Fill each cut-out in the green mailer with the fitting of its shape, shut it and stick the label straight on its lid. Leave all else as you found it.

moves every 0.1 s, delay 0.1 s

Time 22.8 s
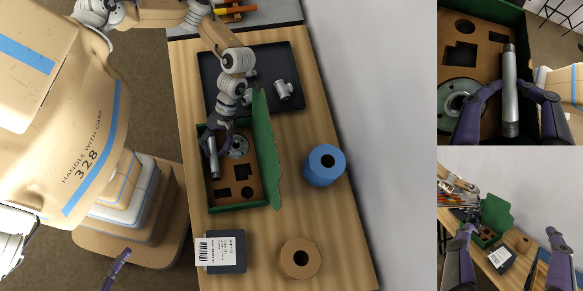C570 R462709249576507565564471429126t500426646i500574647e358727214 L497783344478574437409461485019t500517645i500482646e482724431

L499499502
hold
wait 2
L499504500499499500500
L499508500499498500500
L499506501499498500500
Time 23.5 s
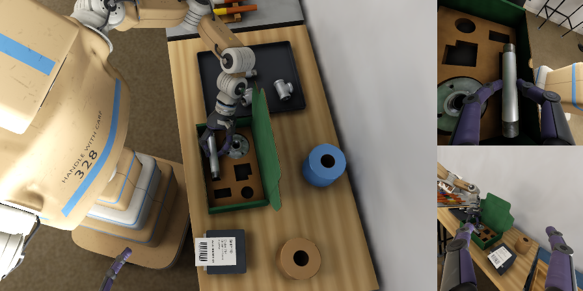C570 R462709249576507565564471429126t500426646i500574647e358727214 L497784344479574436409461485019t500517645i500482646e481725432

hold
hold
hold
Lt500486494i500523490
Lt500499500i500501500
Lt500502500i500498500
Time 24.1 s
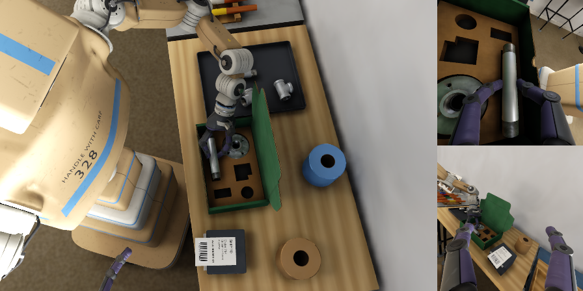C570 R462709249576507565564471429126t500426646i500574647e358727214 L497786344480574435409461484020t500518645i500481646e480725432

Lt500503500i500497500
L499499501
Lt500503500
hold
Li500499500
hold
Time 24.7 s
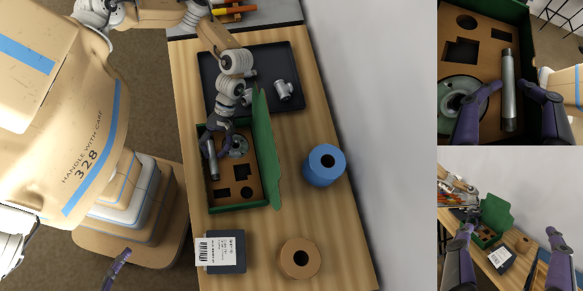C570 R462709249576507565564471429126t500426646i500574647e358727214 L497786344480573435409461484027t500522645i500478646e480725432

Li500498500
L499496501
L499491500
L500485500t500501500
L500480500t500501501
L499478501
L499478501
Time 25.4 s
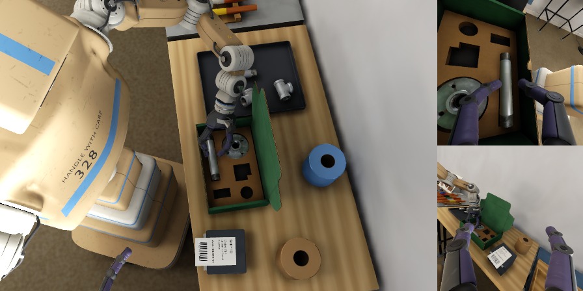C570 R462709249576507565564471429126t500426646i500574647e358727214 L497779344480574435409461484030t500523646i500477646e481723433

L499484501
hold
L499497500
hold
hold
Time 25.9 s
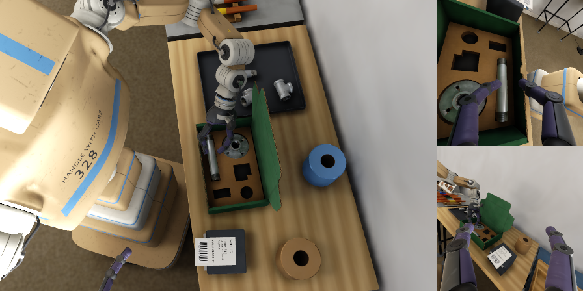C570 R462709249576507565564471429126t500426646i500574647e358727214 L497774344480574435409461484030t500523646i500477646e482721434

L500491509500504495500t500503500i500497500
L502483519500510489500
L502486527499520480500t500503500
L502494531499530472500
L502499531501535468500
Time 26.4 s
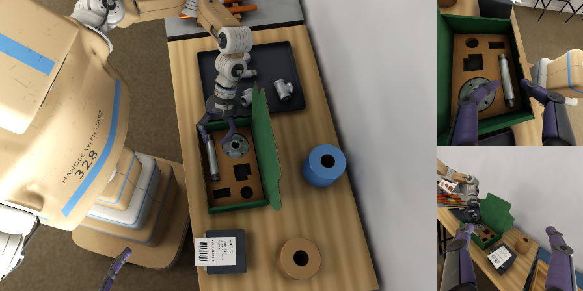C570 R462709249576507565564471429126t500426646i500574647e358727214 L498769354484578440401488511036t500526646i500474646e481715441

L503501529502537468500
L502502528502538469500
L502502527503538471500
L502502527504540472500
L502502526505540473500
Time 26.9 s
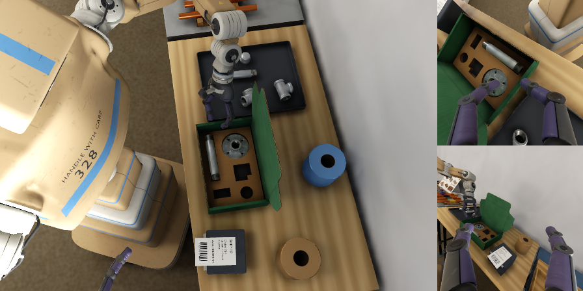C570 R462709249576507565564471429126t500426646i500574647e358727214 L500771369493588452440534572036t500527646i500474646e478708448

L502502526506540474500
L502502527507541475500
L502502527508542477500e496483510
L502502526509543478500e496482510
L503502526509543479500
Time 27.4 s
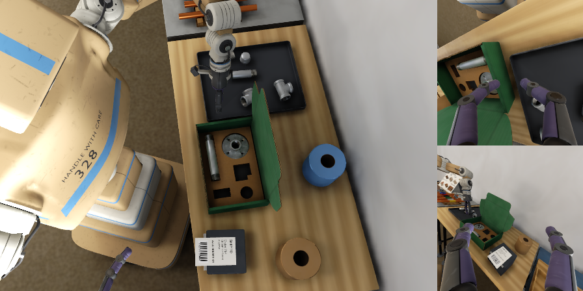C570 R462709249576507565564471429126t500426646i500574647e358727214 L502773384503594466524532592036t500527646i500474646e475701453

L502502527510544481500
L502502527512544483500
L502502527513545483500
L502503527513545484500
L501503526514544486500
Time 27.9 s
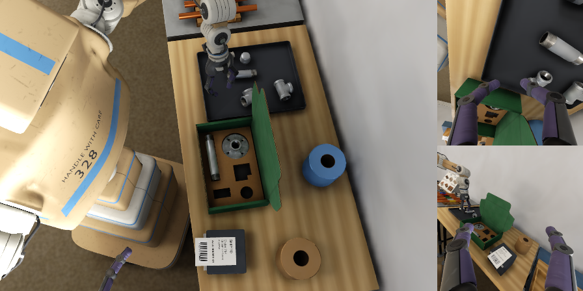C570 R462709249576507565564471429126t500426646i500574647e358727214 L504775399512597481590498544036t500527646i500474646e471698457

L501502526515545488500
L502502526516545490500
L502503526517545491500
L502503526517545492500
L502502527518545494500
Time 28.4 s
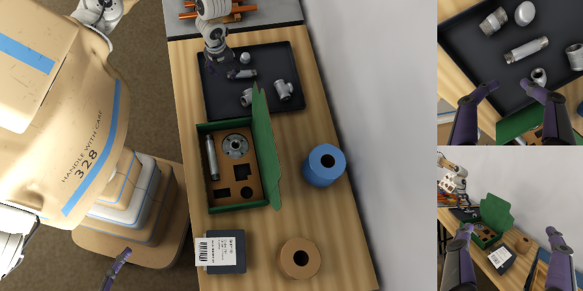C570 R462709249576507565564471429126t500426646i500574647e358727214 L505777413521598496589479459036t500527646i500474646e467696461

L502502527519544495500
L502504531520543496500
L503504534519540498500
L503503534513528499500
L502503529507514499500
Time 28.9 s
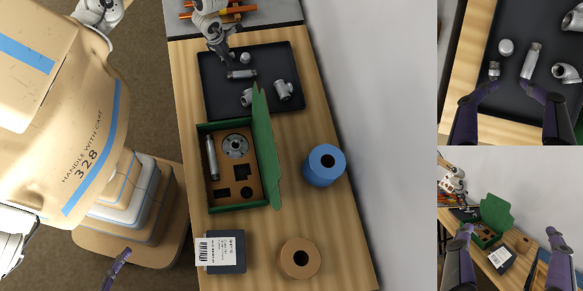C570 R462709249576507565564471429126t500426646i500574647e358727214 L507779430528596510538498408036t500527646i500474646e460693465

L501501517503505499500
hold
hold
hold
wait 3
L499499499
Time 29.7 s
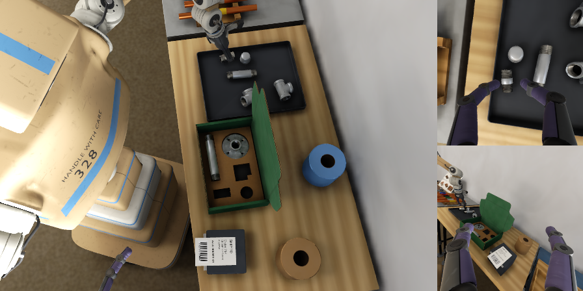C570 R462709249576507565564471429126t500426646i500574647e358727214 L508780435529595511534500406036t500527646i500474646e458692466

hold
hold
hold
L499507500
L499516499
L499517499
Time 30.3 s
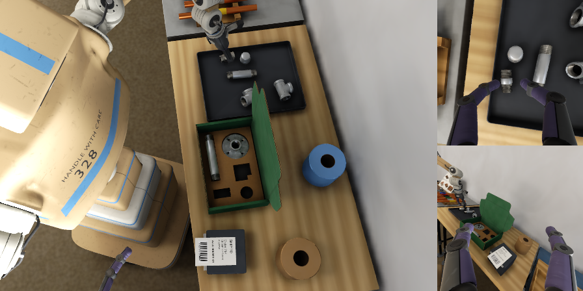C570 R462709249576507565564471429126t500426646i500574647e358727214 L508782435529595511534500406036t500527646i500474646e459693465

L499513500
L499511499
L499509498
L499505499
L499501500
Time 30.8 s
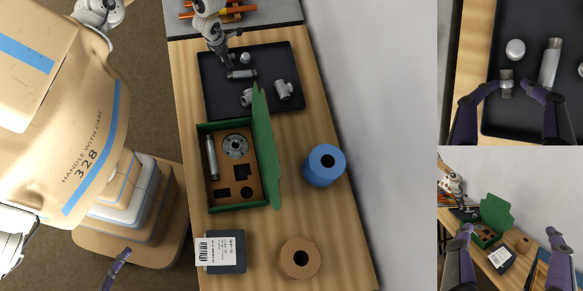C570 R462709249576507565564471429126t500426646i500574647e358727214 L508790434529595511534500406036t500527646i500473646e460696464

hold
hold
Lt500495500i500504500
hold
Lt500495500i500505500
Lt500495500i500505500
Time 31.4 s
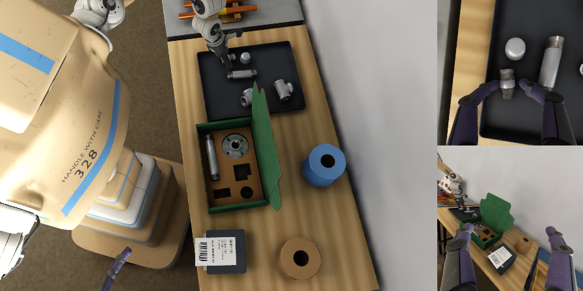C570 R462709249576507565564471429126t500426646i500574647e358727214 L508790434529595511534500406029t500522646i500476646e460696464

Lt500495500i500505500
Lt500495500i500505500
Lt500495498i500507498
Lt500484493i500524490
Lt500475486i500538479
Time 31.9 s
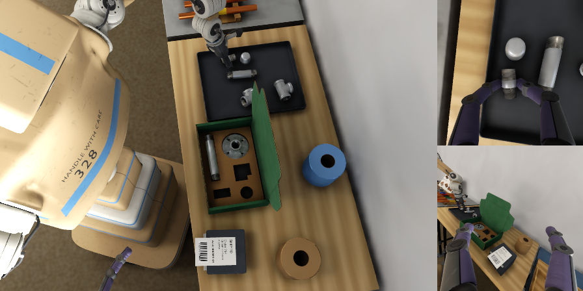C570 R462709249576507565564471429126t500426646i500574647e358727214 L508790434529595511534500406022t500518646i500479647e460696464

Lt500472485i500541476
Lt500472485i500541475
Lt500473486
hold
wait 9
L499497500
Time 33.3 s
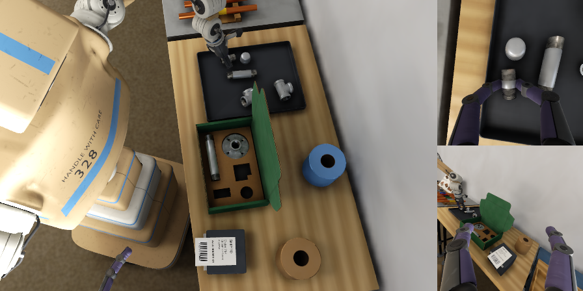C570 R462709249576507565564471429126t500426646i500574647e358727214 L508790434529595511534500406019t500516645i500480646e460696464

L499487500
L499475500
L500461499499500500500
L499452497
L498462492500501500500
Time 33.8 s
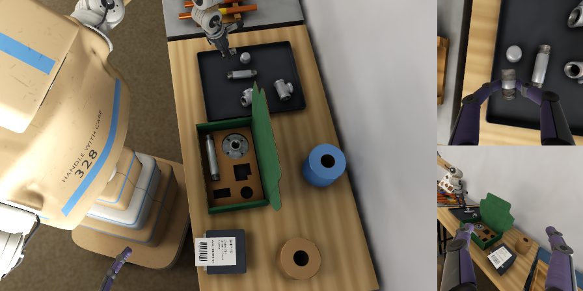C570 R462709249576507565564471429126t500426646i500574647e358727214 L508775433530595510534499406019t500516645i500480646e457691466

L499479486500501500500
L500487481499501501500
L499489480499501501500e517499493
L498489479499501500500e519490491
L498492466499502499500e531487482
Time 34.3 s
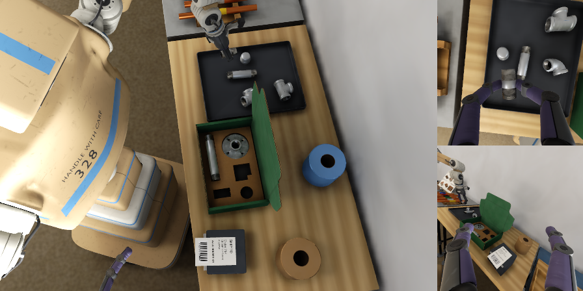C570 R462709249576507565564471429126t500426646i500574647e358727214 L508767424529595508532498405019t500516645i500480646e464689463

L498497451499502500500e546487470
L498499442498503500500e552485457
Re502502499 L497501441498503500500e549480450
L496501441497503500500e545476441
L496501442497502499500e538473434
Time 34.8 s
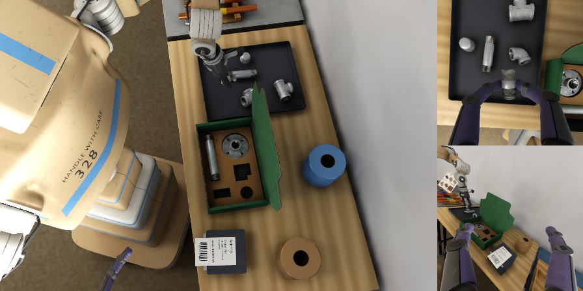C570 R462709249576507565564471429126t500426646i500574647e358727214 L507767394530595504527495404019t500516645i500480646e489680439

L496502441497502499500e531481431
L496502442497503500500e520484435
L496502442497503500500e513490437
L497501442498503500500
L497501442497503500500
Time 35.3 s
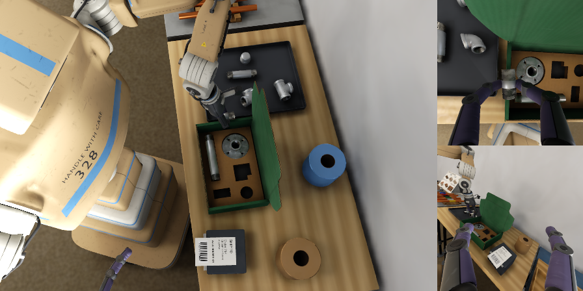C570 R462709249576507565564471429126t500426646i500574647e358727214 L506769362532595499523491403019t500516645i500480646e500673403

L496502442497503499500
L496502443497503499500
L497502443497503499500
L497502442497503499500
L497504445497503499500e487509457
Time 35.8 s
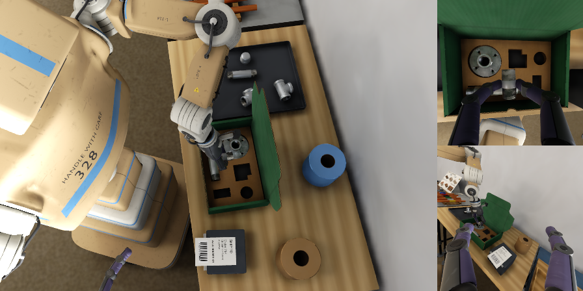C570 R462709249576507565564471429126t500426646i500574647e358727214 L504771330532594493518487403019t500516645i500480646e497677376

L497513454
L498524464498502499500
L499527480
L500524495
L500514502
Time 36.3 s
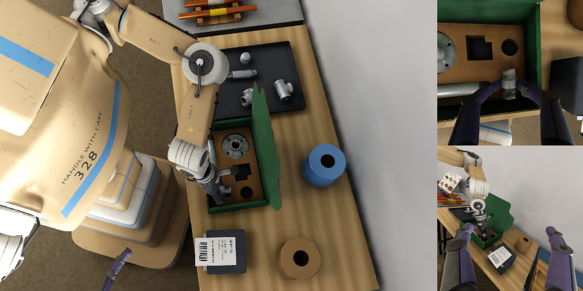C570 R462709249576507565564471429126t500426646i500574647e358727214 L504782313533594491515485402019t500516645i500480646e492687363

hold
hold
hold
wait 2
L500499503
hold
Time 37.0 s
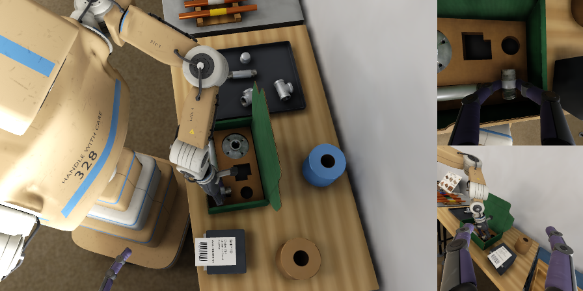C570 R462709249576507565564471429126t500426646i500574647e358727214 L504784314533594490515485402019t500516645i500480646e492688363

hold
hold
L499501500500499499500
L498503499500499497500
L498504499
L498504500500500498500
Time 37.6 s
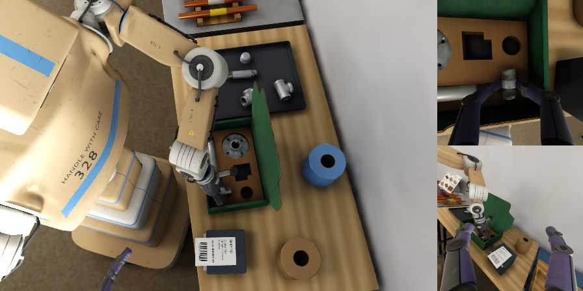C570 R462709249576507565564471429126t500426646i500574647e358727214 L504785313535593491516485402019t500516645i500480646e491689362

L499502501
hold
L499499501t500474487i500542474
hold
hold
hold
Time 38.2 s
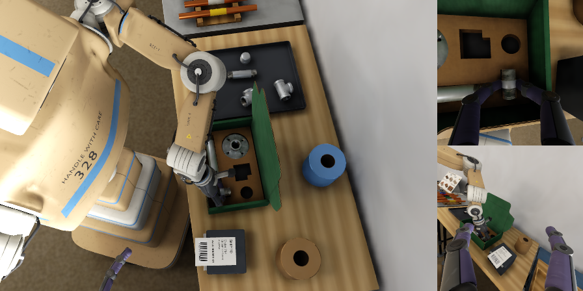C570 R462709249576507565564471429126t500426646i500574647e358727214 L503786313536593491516484402019t500516645i500481646e491690361

Lt500486494i500523490
Lt500499500i500500501
Lt500502500i500498500
Lt500503500i500497500
hold
hold
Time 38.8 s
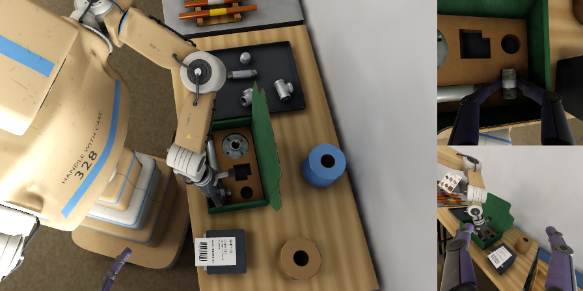C570 R462709249576507565564471429126t500426646i500574647e358727214 L503786313536593491516485402025t500520646i500478646e491690361

Li500498500
hold
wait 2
L499496501
L500491502
L500484502t500502500i500500501
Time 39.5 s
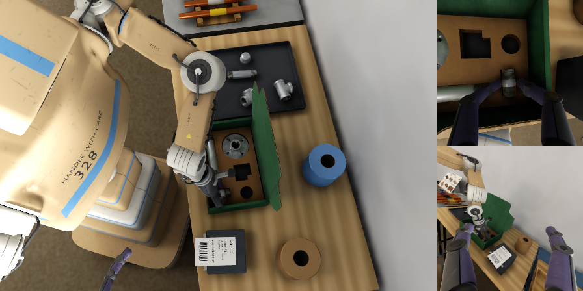C570 R462709249576507565564471429126t500426646i500574647e358727214 L503785313536593491516484402027t500520646i500477646e491689361

L499478501
L499476501t500502500
L499477501t500502500
L499483501
L500491501
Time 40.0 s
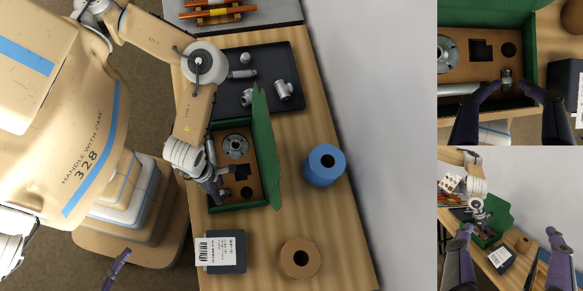C570 R462709249576507565564471429126t500426646i500574647e358727214 L503775313536593491515484402029t500523646i500477647e492682363

L500497501
hold
hold
L499490508500499499500t500512501i500488500
L498482518t500515501i500485500e504485510
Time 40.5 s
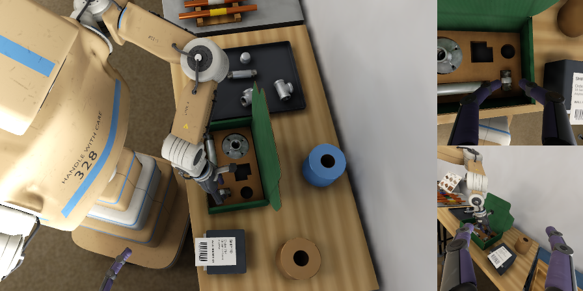C570 R462709249576507565564471429126t500426646i500574647e358727214 L503772314537593491516484403034t500526646i500475647e492680363

L498485536501497500500t500513500e507479519
L497492552502494501500e508477525
L497498561503491502500e508481528
L497501564504489502500
L497502564504488501500
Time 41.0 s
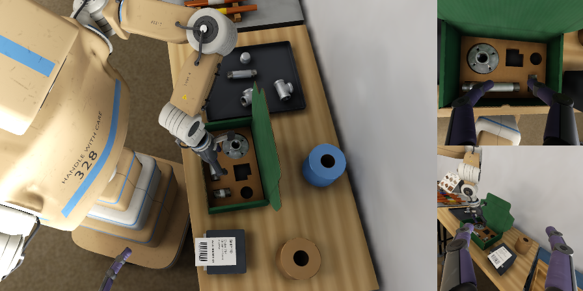C570 R462709249576507565564471429126t500426646i500574647e358727214 L502769340536593498528488405060t500539646i500462647e496671377

L497503565504488501500
L499503564504488500500
L502503564505488500500
L506502563505488500500e503499541
L510502562504488500500e499499544
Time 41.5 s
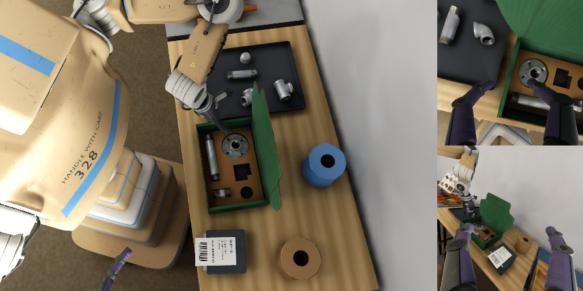C570 R462709249576507565564471429126t500426646i500574647e358727214 L503771375535593513548494412060t500539646i500462647e500671398

L514503561504488499500
L518502561504489499500
L520501559504489499500
L520502560505489498500
L520502561505488497500
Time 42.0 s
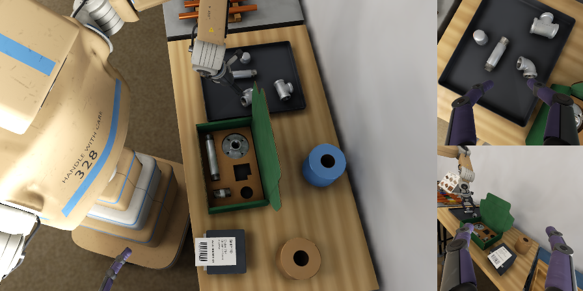C570 R462709249576507565564471429126t500426646i500574647e358727214 L513772407532591526565499424060t500539646i500462647e495672427

L520503558504489497500
L519505555503492498500e478518541
L517509552503494498500e475524540
L511513536e484523525
L505515518501499499500e491519511
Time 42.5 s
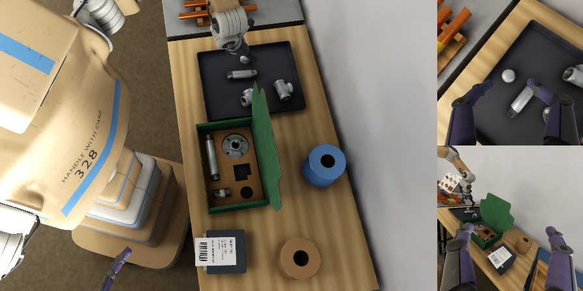C570 R462709249576507565564471429126t500426646i500574647e358727214 L522777435530589535575501434060t500539646i500462647e483681447

L502508506
L500502501
hold
hold
hold
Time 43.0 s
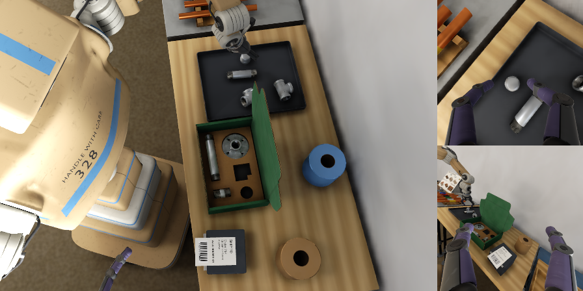C570 R462709249576507565564471429126t500426646i500574647e358727214 L523780437530588536576500435060t500539646i500462647e482684448

hold
L499499499
L499499497
hold
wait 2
L500506501t500495500i500505500
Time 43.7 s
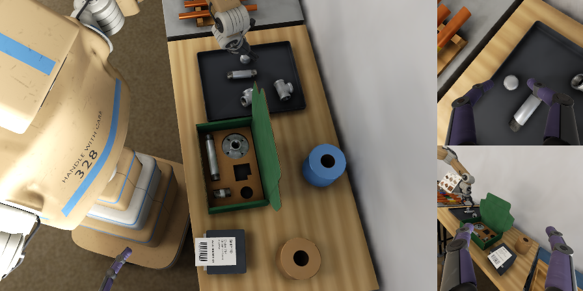C570 R462709249576507565564471429126t500426646i500574647e358727214 L523780436530588536575501434060t500539646i500462647e483684448

L500514501e500514499
L500516500t500495500i500505500
L499514501t500495500i500505500
L499512500t500495500i500505500
L499510500t500495500i500505500
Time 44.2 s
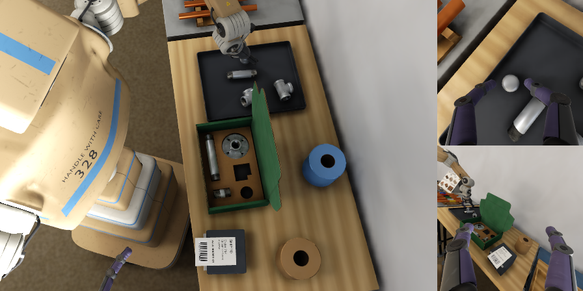C570 R462709249576507565564471429126t500426646i500574647e358727214 L523787436530588536576501435047t500532646i500468647e484690447

L499505500t500495500i500506500
L499501500t500495500i500506500
Lt500495500i500506500
Lt500495500i500506500
Lt500499499i500502499
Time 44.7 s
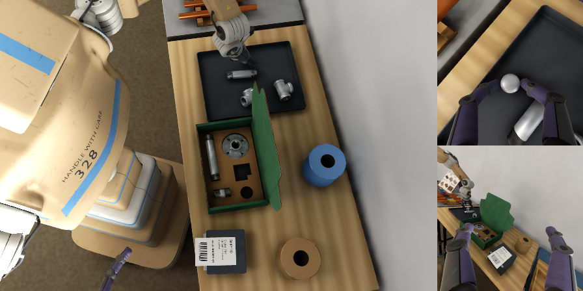C570 R462709249576507565564471429126t500426646i500574647e358727214 L523790436531588536576500434033t500525646i500476647e484691446

Lt500494498i500509497
Lt500489496i500517494
L499497500t500486496i500520493
L499488500
L499476500
L499462500499502500500
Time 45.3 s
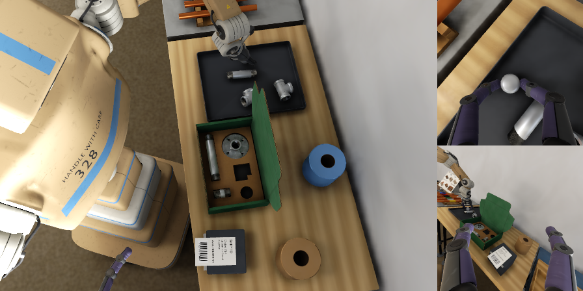C570 R462709249576507565564471429126t500426646i500574647e358727214 L523787436531588536575500434030t500524646i500477646e483689448

L499452500499505501500
L498448494499509503500
L496449485499513504500e493473504
L493466469499517504500e504471492
L490482454499520505500e515475480
